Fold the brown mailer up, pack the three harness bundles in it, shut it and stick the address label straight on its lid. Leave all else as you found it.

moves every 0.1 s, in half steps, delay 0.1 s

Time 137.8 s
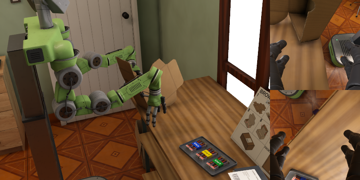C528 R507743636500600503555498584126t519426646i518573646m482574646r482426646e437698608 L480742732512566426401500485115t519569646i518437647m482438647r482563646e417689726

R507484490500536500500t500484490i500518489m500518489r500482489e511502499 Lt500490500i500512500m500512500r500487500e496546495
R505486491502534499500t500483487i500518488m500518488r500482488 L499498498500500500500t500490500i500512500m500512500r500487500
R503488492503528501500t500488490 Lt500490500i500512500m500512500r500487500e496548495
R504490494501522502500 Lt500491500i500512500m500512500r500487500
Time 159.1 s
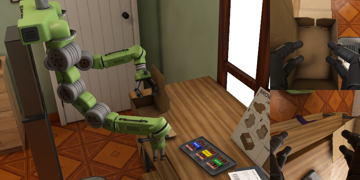C528 R501759586492583556488444582110t519437647i518563647m482563646r482437646e437705584 L496734675514585449404500473049t519533646i518468646m482467647r482533646e411680697

R498546501e500548500 L498548501e500548500
R498542501e500546500 L498542501e500546500
R498544501e500546500 L498542501e500546500
R498544501e500546500 L496544502e500546500
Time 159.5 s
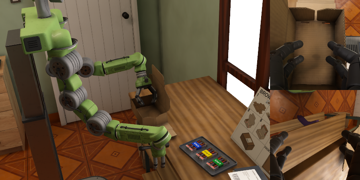C528 R501769586492583555488444582110t519437647i518563647m482563646r482437646e437715584 L496744675514585449404500473049t519533646i518468646m482467647r482533646e411691697

R498544501e500546500 L498544501e500544500
R498538501e500544500 L498540501e502542499
R498526501e500538500 L498528501e502536499
R498510501 Le500520500
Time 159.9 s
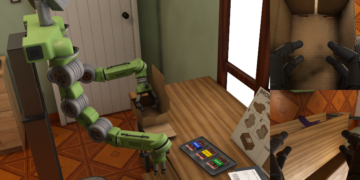C528 R501778586492583555488444582110t519437647i518563647m482563646r482437646e437724584 L496753675514585449404500473049t519533646i518468646m482467647r482533646e411700697

hold
hold
hold
hold
R498508514502500499500 L499516498
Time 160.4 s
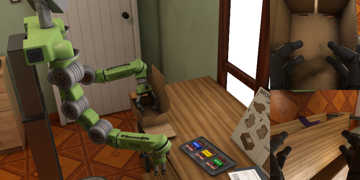C528 R501778586492583555488444582110t519437647i518563647m482563646r482437646e437725584 L496753675514585449404500473049t519533646i518468646m482467647r482533646e411700697

R496514530504500500500 L501530497
R494506540 L503534497
R492488539t500503500i500498500m500498500r500502500 L503530497
R492458530503502501500t500506501i500492502m500492502r500508502 L499522498
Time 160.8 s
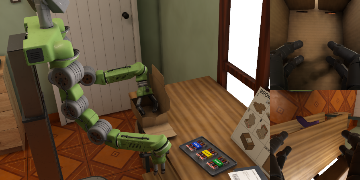C528 R501779592491582557488442581110t519437647i518563647m482563646r482437646e434726587 L498757674515585449404500473049t519533646i518468646m482469646r482534646e412702697

R496432520503502503500t500502500i500498500m500497500r500503500 L496520500498500501500r500498501
R502420519503502503500i500498500m500498500r500502500 Lm500497501
R505418524505500502500t500507501i500489501m500489501r500511501 Lr500498502
R506418532505500502500t500517501i500475500m500475500r500525500
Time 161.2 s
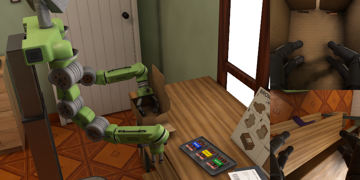C528 R500765597492581559490441580103t519440647i518559647m482557647r482442647e434719588 L498758674515585449404500473049t519533646i518468646m482469646r482535645e412702697

R507422543505498502500t500520500i500471499m500472499r500529499 Lm500496502r500497502
R512430554505494502500t500524498i500467495m500469495r500533495
R518436562503492501500t500497499i500510499m500513499r500490499 Lm500495502r500497502
R520444568499492498500i500522500m500525500
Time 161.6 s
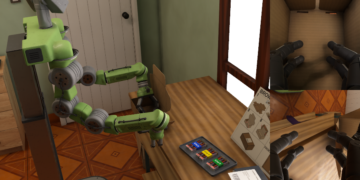C528 R501749607490579561489438578045t519465647i518525646m482524645r482475645e436710590 L498757674515585449404500473049t519533646i518468646m482467646r482533646e412702697

R519452575497492495500t500494500i500523501m500526501r500484501
R516460577496494495500t500498500i500517498m500512499r500493500
R514468577492494497500t500502500i500503499m500497500r500501500 L493522499m500499501r500502502
R509474577485494496500t500502500i500497500
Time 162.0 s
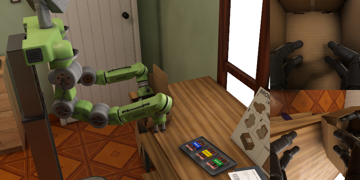C528 R505739622489581558483441579078t519456647i518549646m482550646r482456647e439707595 L498757674515585449404501472049t519533646i518468646m482465647r482530646e412702697

R505476577480494496500t500505500i500494501r500504500 Lm500500501r500503502
R499484573475494494500i500494501m500495500r500504500
R493492571471494494500t500504500i500495500m500495500r500505500 Lr500504502
R490504564468496493500t500504500i500495500m500495500r500504500 Lm500501501r500505502
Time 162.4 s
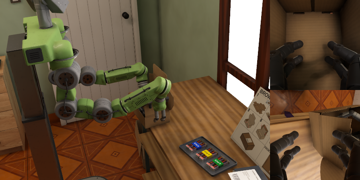C528 R506735638489590543477456587066t519460647i518542647m482544647r482459647e441704603 L498757674515585449404501472049t519533646i518468646m482465647r482530646e412702697

R488518554469500490500t500504500i500496500m500495500r500504500
R489532543469500490500t500501500i500498500m500498500r500502500 Lr500506502
R490540531470500492500t500506499i500491499m500490499r500510499
R495542518472500491500t500512498i500483497m500482497r500518497 Lm500502500
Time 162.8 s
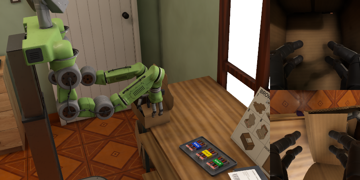C528 R504740648494598520473479594056t519463647i518535646m482538647r482463647e440707611 L498757674515585449404501472049t519533646i518468646m482466647r482531646e412702697

R496542511473500490500t500515497i500480496m500479496r500521495 Lr500507501
R498540510477500493500t500496501i500506502m500504501r500494501
R496540511485500496500t500493501i500511503m500509502r500490502 Lr500507501
R496542506493500499500t500489502i500517503m500515503r500485503 Lr500508502
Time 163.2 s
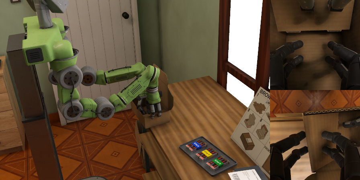C528 R503748650500600503473498596039t519471646i518526645m482526645r482473645e439712615 L498757674515585449404501472049t519533646i518468646m482466647r482531646e412702697

R499540498t500499501i500505501m500506502r500497501
R500526496t500502500i500499500r500501500
R500512496i500500499m500502501 Lr500508502
R500506496i500498499m500498499 Lm500502500
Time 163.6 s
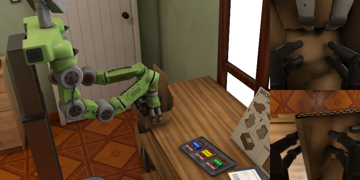C528 R503755650500600501473499596052t519467647i518535647m482537647r482467647e439715615 L498757674515585449404501472049t519533646i518468646m482466646r482532646e412702697

Rt500506499i500491498m500490498r500509498 Lm500502501r500509503
R500500496i500490499m500489498
R501498493t500506499i500490499m500489499r500508499
R502496490t500505499i500491499m500491499r500506499 Lr500510502
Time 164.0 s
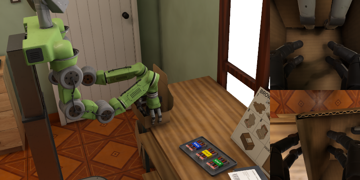C528 R503755649500600501473499596041t519473646i518530646m482532646r482474645e438715614 L498757674515585449404501472049t519533646i518468646m482467647r482532646e412702697

R504494489t500505500i500492499m500492499r500505500 Lm500502500r500510502
R504494489t500505500i500493499m500492499r500505500
R502494490t500504500i500493499m500492499r500504500 Lr500511502
R502494490t500504499i500493498m500492498r500505499
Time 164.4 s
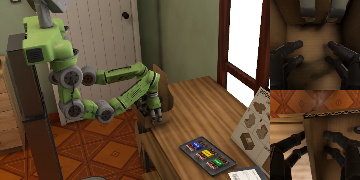C528 R504754647500600501473499596029t519479646i518524646m482526646r482480645e439715614 L498757674515585449404501472049t519533646i518468646m482467647r482532646e412702697

R502494490t500504499i500493498m500492498r500504499 Lm500502500
R503496492t500504499i500492499m500492498r500505499 Lr500511502
Rt500504499i500492498m500491498r500505499
R500496496t500504500i500490498m500489498r500506499 Lr500512502
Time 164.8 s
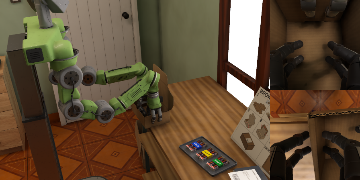C528 R504754646500600501473499596022t519483645i518521645m482523645r482485644e439714613 L498757674515584449404501472049t519533646i518468646m482467647r482532646e413702697

R500496496t500504499i500489497m500489497r500506498
Rt500504499i500488496m500488496r500505498
Ri500487496m500487496r500506498
Rt500505498i500486495m500485495r500507497 Lr500513502
Ri500485495m500484495r500508497
Rt500506497i500484494m500483494r500509496
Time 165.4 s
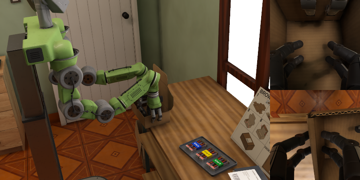C528 R504753646500600501473499596016t519486644i518519645m482521646r482489643e439714613 L499757674515584449404501473049t519533646i518468646m482467647r482532646e413702697

R502496495t500507497i500483494m500482494r500510496
R502494495t500508497i500482493m500481493r500511495
R502492495t500509496i500481492m500480492r500512494 Lr500514502
Ri500479492m500479492r500514494e499486498 Le496510500
R502490495t500510496i500478491m500478491r500515493
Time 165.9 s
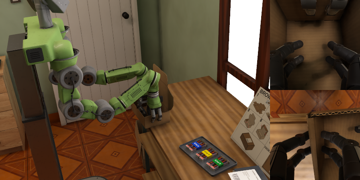C528 R504753646500600501473499596015t519487644i518518645m482520646r482489643e438713613 L499757674515584449404500473049t519533646i518468646m482467647r482533646e413702697

R502488495t500511495i500477490m500477490r500516492
Rt500512494i500476489m500476489r500517491
Rt500513494m500475489r500518491
R504488498i500477489r500519490
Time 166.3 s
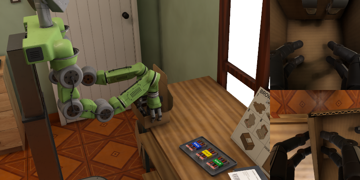C528 R504753646499600501473499596010t519488644i518514645m482516644r482490643e438713613 L499757674515584449404500473049t519533646i518468646m482468647r482533646e413702697

Rt500513494r500519490 Lm500499500
Rt500512493r500519489
R503494501t500511495i500484492m500484493r500517491
R503498501t500509495i500486493m500486494r500515492
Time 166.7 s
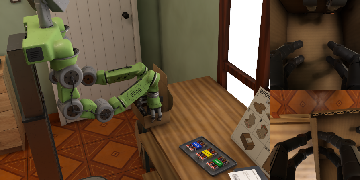C528 R504753646499600500473500596004t519491643i518511643m482512643r482492642e438713613 L499757674515585449404500473049t519533646i518468646m482468646r482533646e413702697

R503502501t500508496i500487494m500487495r500514493
R503508501i500488494m500488495r500513493 Lm500499500
R503512501t500507496r500512493
R503516501i500489495m500489496r500512494
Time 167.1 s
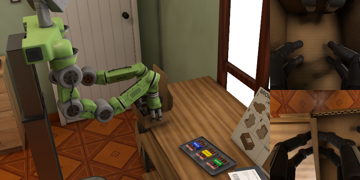C528 R504754646500600501473499596004t519491643i518511643m482513643r482493642e438713613 L498757674515585449404500473049t519533646i518468646m482467646r482532646e413702697

R501520502
R501524502t499506498i500490496m500490496r500511495 Lr500515502
R501528502i500488495m500487494r500510496
R500530500 Lm500500501r500516502
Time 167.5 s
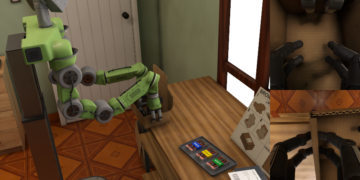C528 R504755646501600501473499596005t518490643i518511642m482513643r482492642e438714613 L498757674515584449404500473049t519533646i518468646m482467646r482532646e413702697

Rm500488495r500510496
hold
Lr500516502
hold
L491518500t500502500i500497500m500497500r500518501
